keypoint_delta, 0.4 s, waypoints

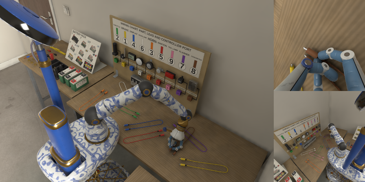R 235 1224 819, -31 87 -38, 56 49 67, 15, tips 0 29 102, 9 1 133, -9 0 133. Base. Camera 1236, 0 66 75, 100 -1 0

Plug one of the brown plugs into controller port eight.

R444461443500509521487494499t500500500i487499492m513499491
